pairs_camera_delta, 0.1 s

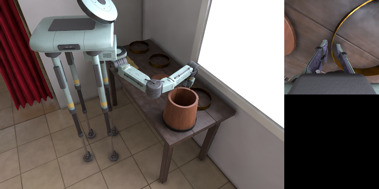R 330 -24 1581, -9 68 72, 84 44 -31, 24. Base. Camera 1103, 1 -73 -69

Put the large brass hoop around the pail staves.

position x=+0 y=+0 z=+0 grip=-24 | base forward=+0 left=+0 turn_left=+0.0
